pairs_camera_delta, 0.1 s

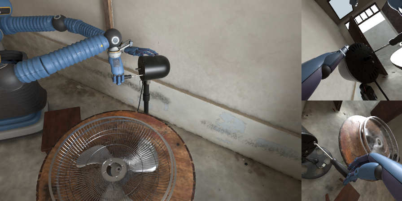R -182 -130 1160, -22 36 91, 28 91 -30, 20, tips 13 27 144, 24 63 143, 6 63 144, -10 47 135. L -57 -212 1310, 50 85 16, -73 31 61, 22, tips 59 -121 83, 24 -157 116, -19 -160 122, -26 -149 121. Camera 1616, 5 -68 -73

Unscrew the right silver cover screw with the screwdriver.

R: position x=+8 y=-1 z=+4 rotation rx=-2.3 ry=+0.3 rz=-1.5 grip=-15 thumb thumb_x=+4 thumb_y=+26 thumb_z=-3 index index_x=-3 index_y=-21 index_z=-8 middle middle_x=-1 middle_y=-12 middle_z=-6 ring ring_x=-1 ring_y=-1 ring_z=+2 | L: position x=-16 y=+35 z=+7 rotation rx=-1.6 ry=-6.7 rz=+6.8 grip=-15 thumb thumb_x=+3 thumb_y=+1 thumb_z=+0 index index_x=+6 index_y=+28 index_z=+19 middle middle_x=-2 middle_y=+21 middle_z=+14 ring ring_x=+10 ring_y=+18 ring_z=+12
